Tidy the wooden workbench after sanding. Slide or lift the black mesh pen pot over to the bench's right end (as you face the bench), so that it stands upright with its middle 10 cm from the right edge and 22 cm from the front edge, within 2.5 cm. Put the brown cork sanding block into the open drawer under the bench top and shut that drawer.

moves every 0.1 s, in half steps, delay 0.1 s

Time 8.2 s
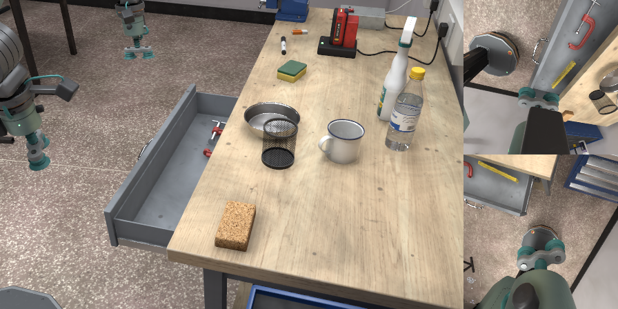C536 R424615396507599515531512406040e371551335 L442627514508599489599491489040e396545466

hold
L510500495501500498500
L525500487500502494500
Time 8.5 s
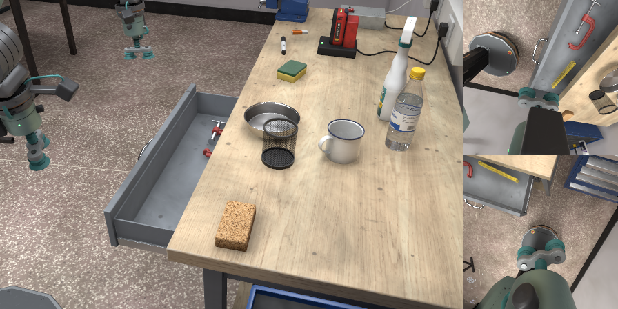C536 R424615396507599515531512406040e371551335 L442627514508599489599490489040e396545466

L549502476499502489500
L573504462499502483500
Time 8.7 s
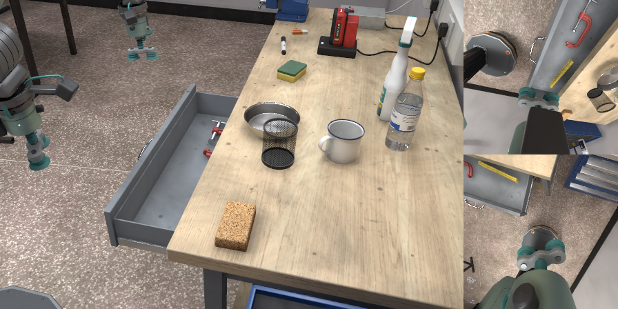C536 R424615396507599515531512406040e371551335 L445627512511599488599488488040e397546466

L590506454498504479500
L599506451497506476500e523518493
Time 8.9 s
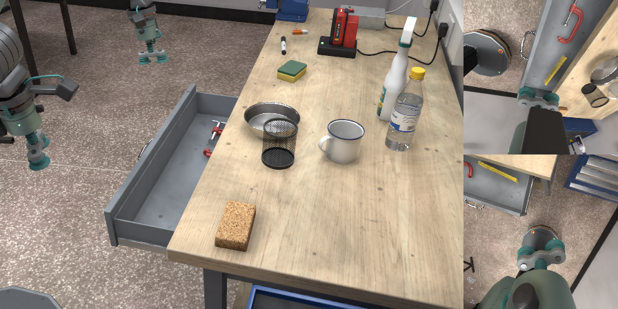C536 R424615396507599515531512406040e371551335 L451628509515598488598483488040e398546466

L601506450497504476500
L602506448498504474500
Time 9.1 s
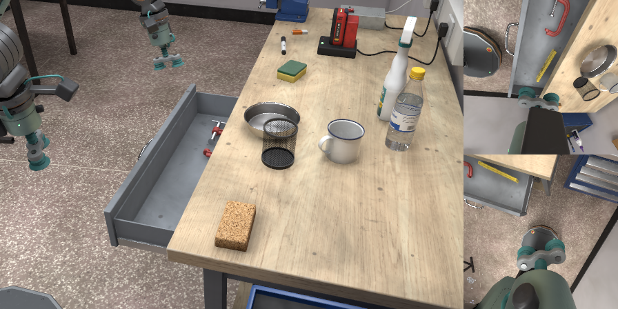C536 R424615396507599515531512406040e371551335 L464628502525596486595474486040e400548465

L602506448498504474500
L602506448498504474500
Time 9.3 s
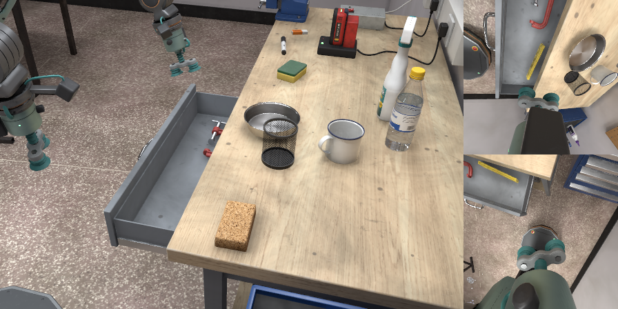C536 R424615396507599514531512406040e371551335 L475629497533593485593465485040e403551465

L602506448498504474500e532534491
L601506450498504474500
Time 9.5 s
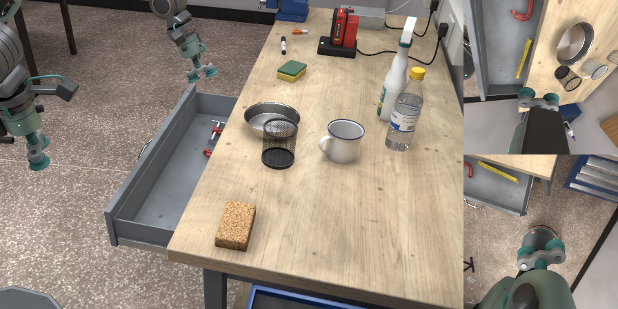C536 R424615396507599515531512406040e371551335 L486630491540590484589457483040e406553465

L601506450499504475500
L601504450499504475500
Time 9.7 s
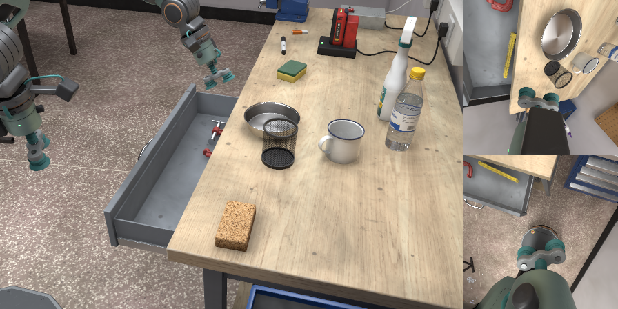C536 R424615396507599515531512406040e371551335 L497631486547586483585450482040e409557464

L601504450498504474500
L601506450498506474500
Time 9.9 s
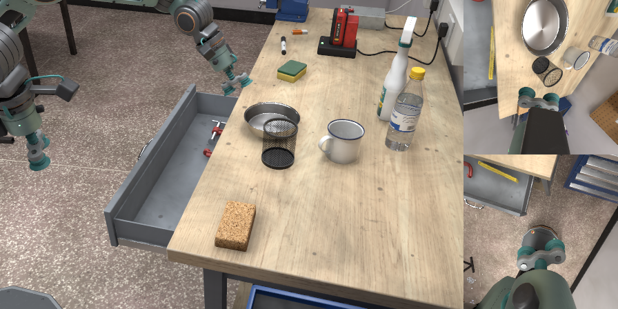C536 R424615396507599515531512406040e371551335 L507631480554582482580443481040e413561464

L599506451498504474500e539556502
L594506454498504474500e539560502
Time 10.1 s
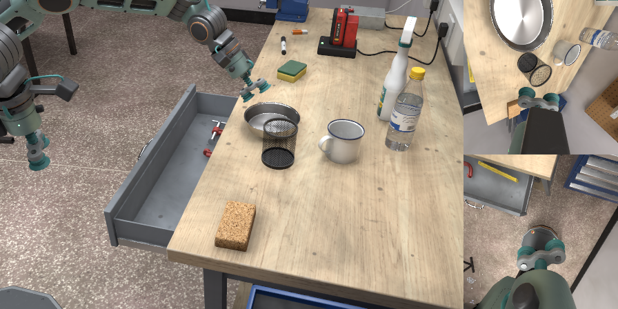C536 R424615396507599515531512406040e371551335 L518632475560577480574436480040e417566465

L578504459498504479500
L557502472498502485500
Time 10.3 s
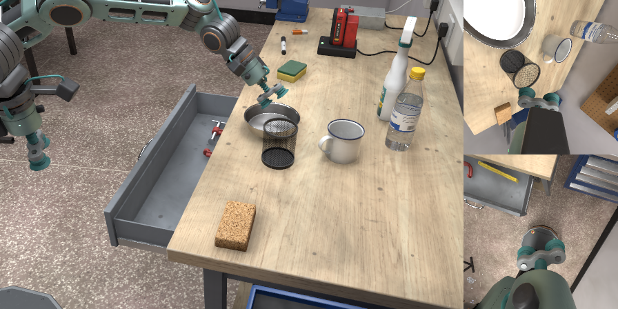C536 R424615396507599515531512406040e371551335 L528633470566572478569430480040e421573465

L534502485499500489500
hold
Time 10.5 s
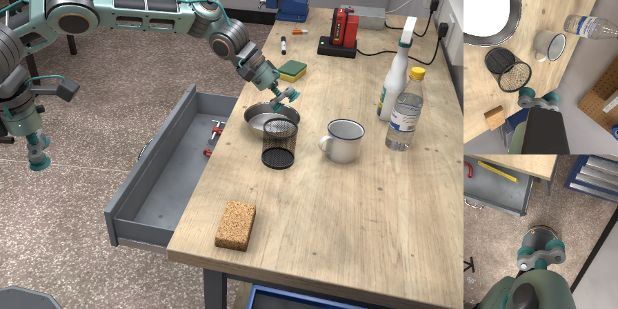C536 R424615396507599515531512406040e371551335 L533633468569569478566427480040e424577466

L503498499
hold
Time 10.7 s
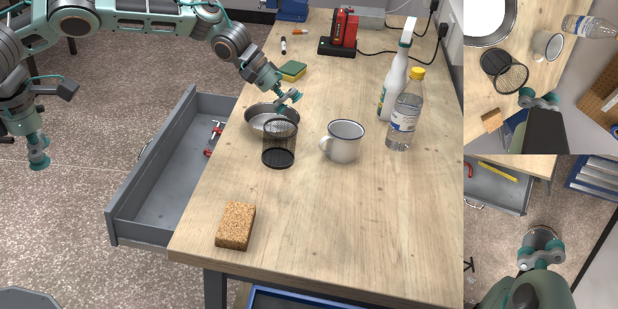C536 R424615396507599515531512406040e371551335 L534633467570568478565426480040e424578466

hold
hold
L500512500
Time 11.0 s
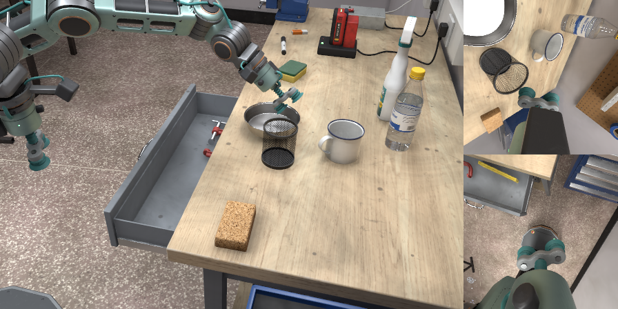C536 R424615396507599515531512406040e371551335 L534633467570568478564426480040e424578466

L500524500
L502540501
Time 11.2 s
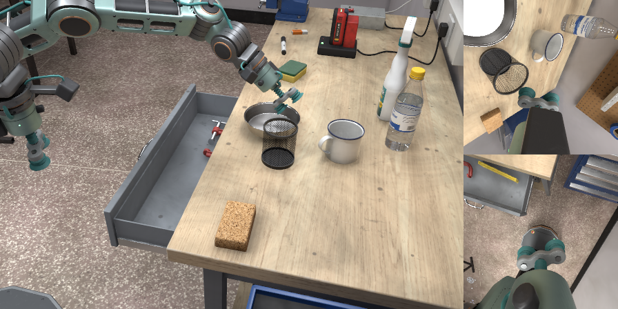C536 R424615396507599515531512406040e371551335 L534634467570567478564426480040e424579466

L502552501499502502500
L503558499
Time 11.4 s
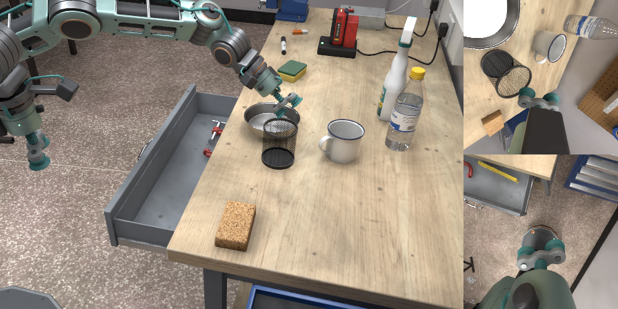C536 R424615396507599515531512406040e371551335 L534638467570567478564426480040e425580466

L501554498
L499546491
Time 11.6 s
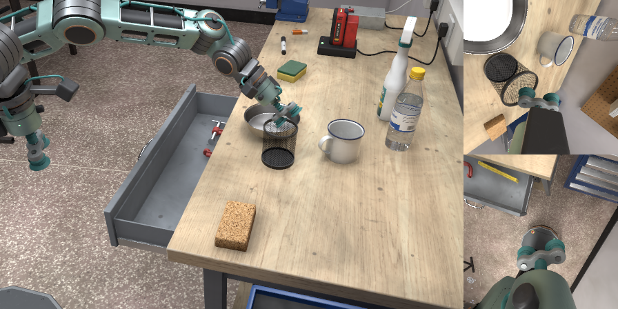C536 R424615396507599515531512406040e371551335 L534644467570568477565427479040e427583466

L498532480
L497518468501502498500
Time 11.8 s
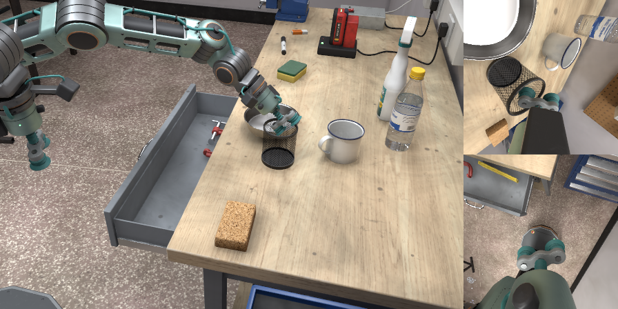C536 R424615396507599514531512406040e371551335 L534649467570568477565427479040e428586465

L496506459501504498500e497506470
L497502449502506501500
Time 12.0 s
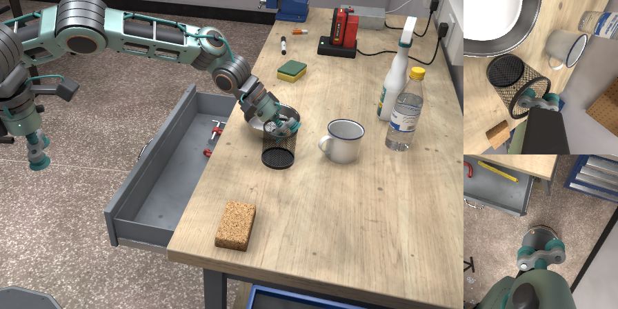C536 R424615396507599515531512406040e371551335 L534651463570568477564426479040e428587463

L501500437500508500500
L504500432500508500500
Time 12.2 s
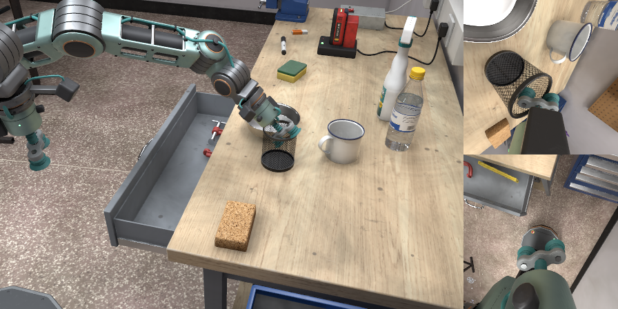C536 R424615396507599514531512406040e371551335 L534652458569568475564427477040e427587460

L504500428500510500500
L504498426500512500500
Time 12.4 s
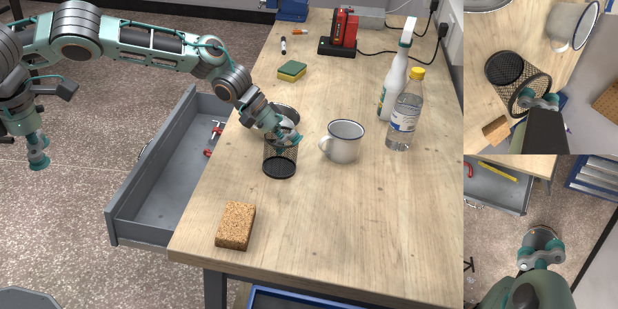C536 R424615396507599515531512406040e371551335 L534652451569568473563426475040e427588458

L504498426498512499500
L504500426499510497500
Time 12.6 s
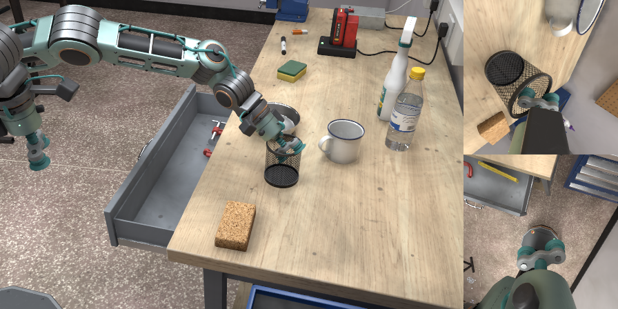C536 R424615396507599514531512406040e371551335 L535652443567568470562426473040e427590456

L502500425501510498500
L500500425500510500500
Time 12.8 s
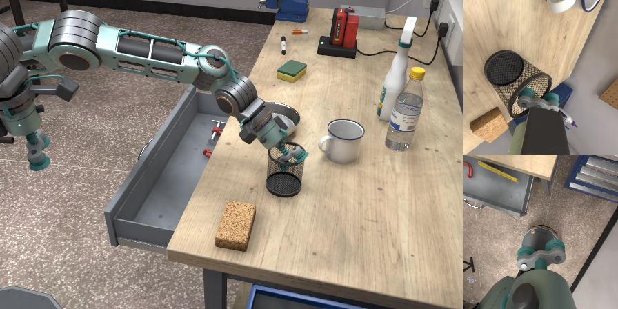C536 R424615396507599514531512406040e371551335 L535652435566567467561426471040e427592454

L500500425498512499500
L498500426500512500500
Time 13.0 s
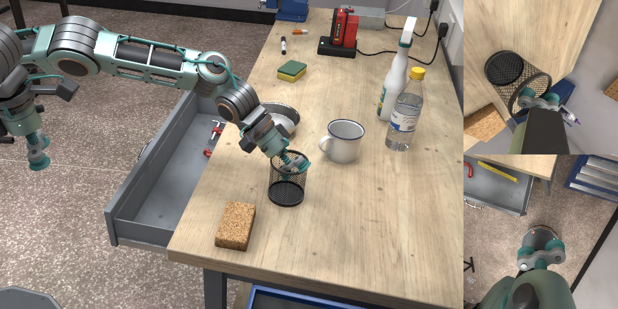C536 R424615396507599515531512406040e371551335 L535652427565567465559426468040e427594452

L495498429500510500500
L492498431500510500500
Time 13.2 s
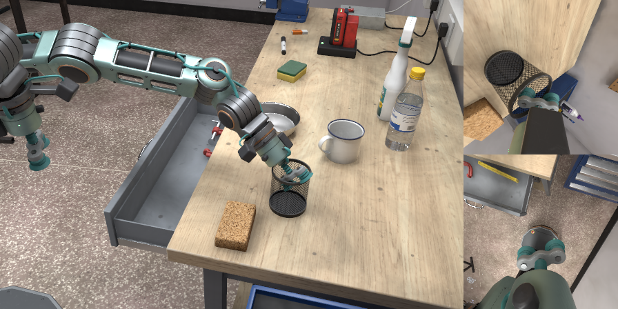C536 R424615396507599515531512406040e371551335 L535652419564567462558426466040e428597451

L492498432498510499500
L490500445498508499500
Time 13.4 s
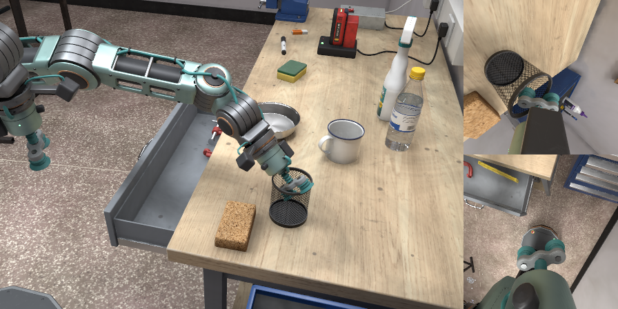C536 R424615396507599515531512406040e371551335 L534651412562567460557426464040e428600450

L491500455500506500500
L493500469501504498500
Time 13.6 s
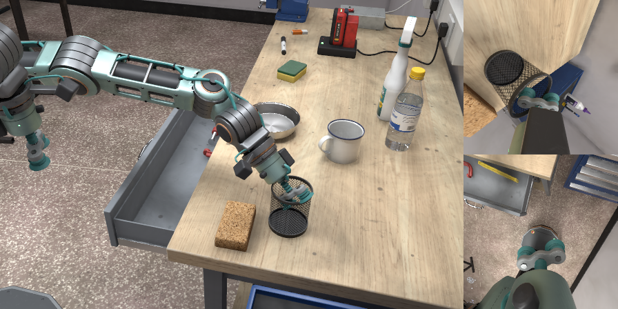C536 R424615396507599515531512406040e371551335 L533652405561567458556426462040e428602449

L495500482
L496498492500502500500
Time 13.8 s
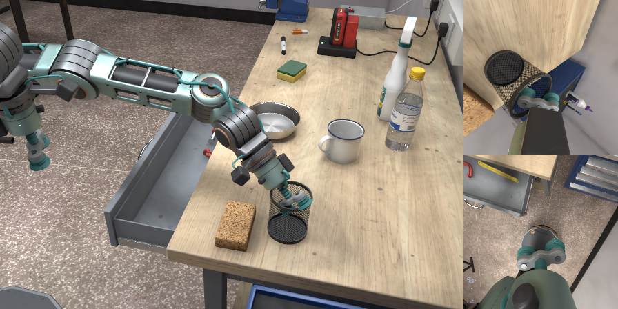C536 R424615396507599515531512406040e371551335 L532652402561567457555426461040e428603447

hold
L500500500
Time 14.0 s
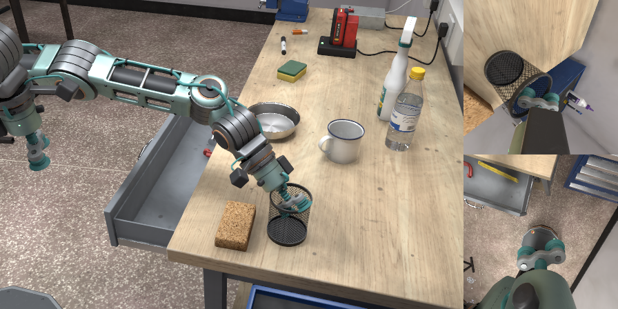C536 R424615396507599515531512406040e371551335 L532652401560567457554426461040e428603447

hold
hold
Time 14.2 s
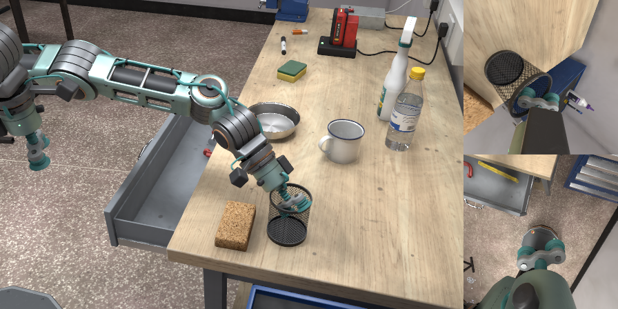C536 R424615396507599515531512406040e371551335 L532652401560567457554426461040e428603447

L501486504e503500505
L503472511e503496509
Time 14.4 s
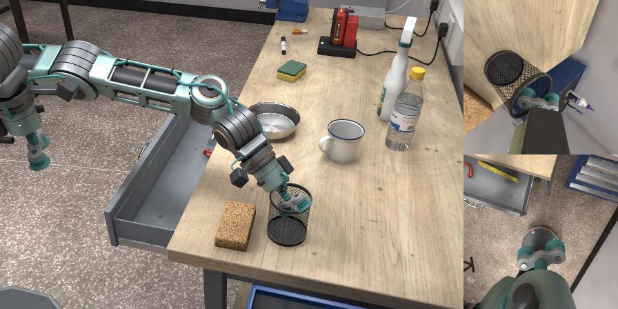C536 R424615396507599515531512406040e371551335 L532652401560567457554426461040e428604447

L505454518502502501500
L504442522504504501500
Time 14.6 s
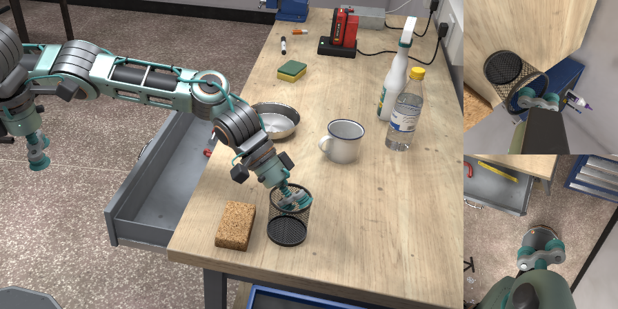C536 R424615396507599515531512406040e371551335 L532649402560567457554426461040e428603448

L498442518508510502500
L493448515511516504500
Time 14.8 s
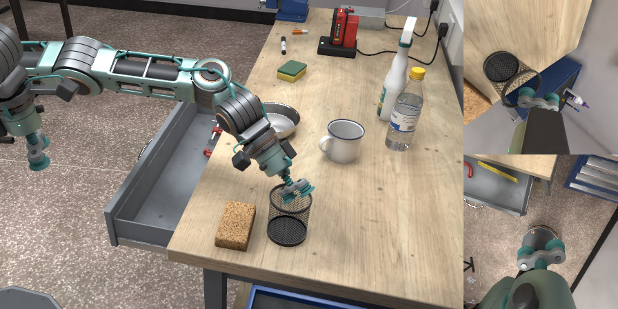C536 R424615396507599515531512406040e371551334 L533643404559568457554427459040e429602451

L486464512517522507500
L476480509520526508500
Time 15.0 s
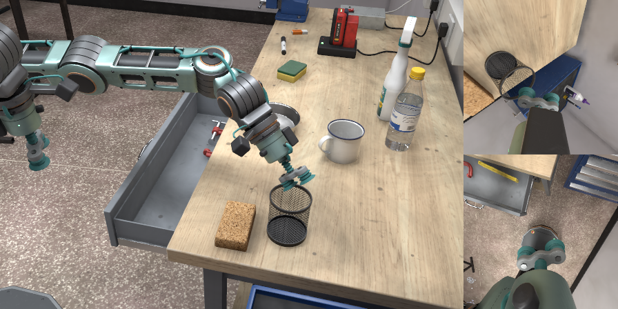C536 R424615396507599515531512406040e371551334 L532637405556570456553429453040e431605455

L468494503522528509500
L463504503522530509500e496478499
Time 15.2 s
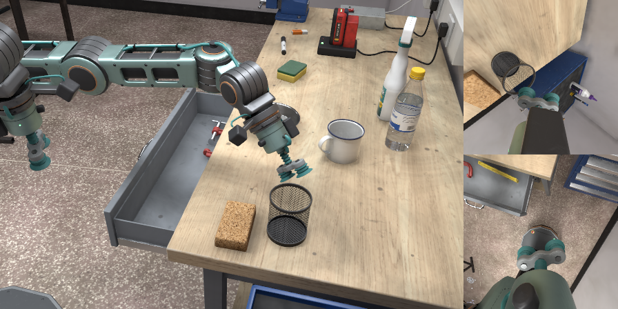C536 R424615396507599515531512406040e371551334 L530635406549575456550434443040e431604456

L461510503522530509500
L459512504522530509500
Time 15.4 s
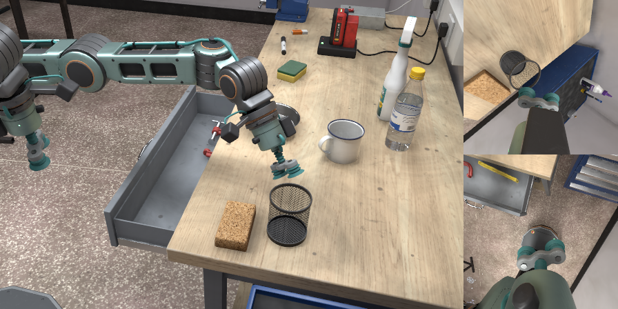C536 R424615396507599515531512406040e371551335 L526635407542580458545441433040e431602456

L459512504522528509500
L461512505522528509500
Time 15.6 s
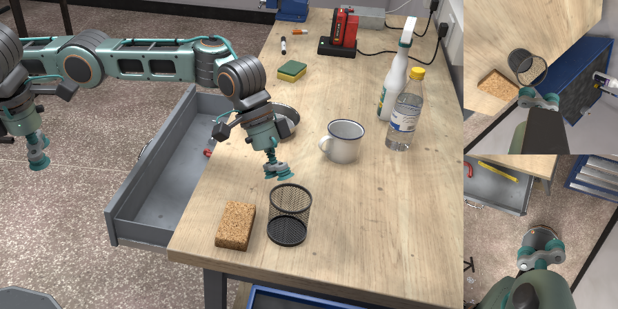C536 R424615396507599515531512406040e371551335 L522636407535585460539448424040e430601456

L463514503522530509500
L465516504524530510500
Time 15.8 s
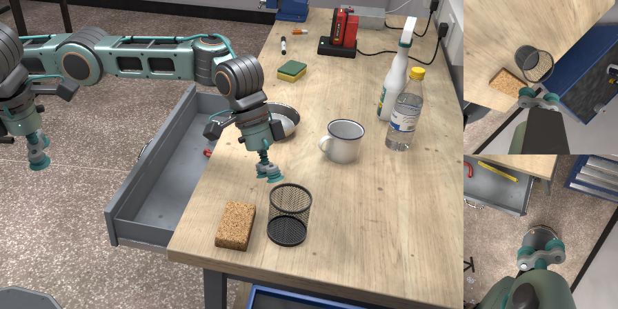C536 R424615396507599515531512406040e371551335 L518637408529589464532456416040e430599456

L467518504524528510500
L470520503522528509500
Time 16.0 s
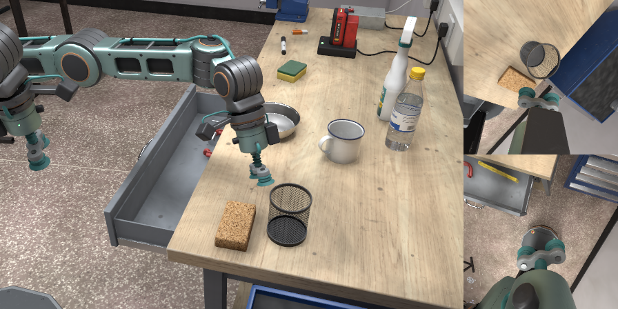C536 R424615396507599515531512406040e371551335 L514639408522592469523464410040e430600455

L472520502522530509500
L474522502522530509500
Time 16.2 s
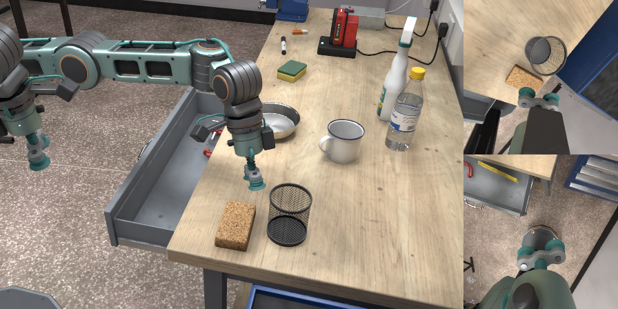C536 R424615396507599515531512406040e371551335 L511641408516595474514472405040e429601454

L474522502522528509500
L474522502522528509500e494504479
